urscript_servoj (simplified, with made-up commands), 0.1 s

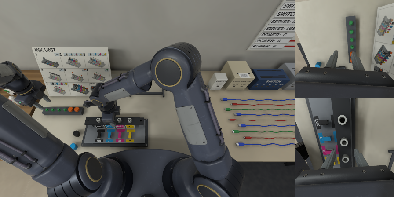R joints -45 60 12 91 -30 51 -14, 327 171 905, 1 -1 -100, 100 1 1, 52. L joints 21 24 -24 91 -7 53 40, 385 514 957, 0 0 -100, 98 -19 0, 38. Torso joints 541. Base. Head 0 57. Camera 42 3 1544, 54 0 -84, 0 -100 0
right: servoj([-0.7936, 1.0433, 0.2071, 1.5833, -0.5185, 0.8868, -0.2527])
right: rq_move(134)
left: servoj([0.3748, 0.4189, -0.4132, 1.5878, -0.1135, 0.9281, 0.7043])
left: rq_move(168)
set_torso([0.541])
set_base([0.000, 0.000, 0.0000])
set_head([-0.0017, 0.9991])

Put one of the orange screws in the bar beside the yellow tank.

right: servoj([-0.6989, 0.9252, 0.2376, 1.7147, -0.5559, 0.8756, -0.4083])
right: rq_move(167)
left: servoj([0.3359, 0.5018, -0.3948, 1.6429, -0.1165, 0.8120, 0.7438])
left: rq_move(162)
set_base([0.000, 0.000, -0.0001])
